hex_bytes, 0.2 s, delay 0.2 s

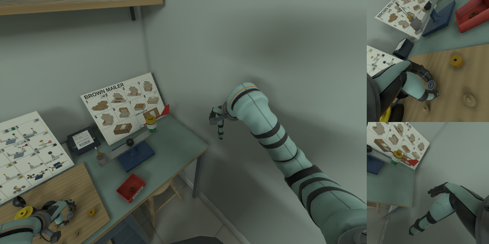R 124 382 385, 0 100 -1, -18 1 98, 81, tips 13 -10 103, 18 89 104, 3 90 105. L -434 657 171, 0 100 0, 12 0 -99, 31, tips 13 -18 104, 20 -61 105, 6 -61 105. Base. Camera 684, 1 68 73, 100 -1 0

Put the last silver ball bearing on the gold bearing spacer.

800800800800800800000800800800800800800800800800800800800800800800BE27FF7E0800800820800800820800800800800
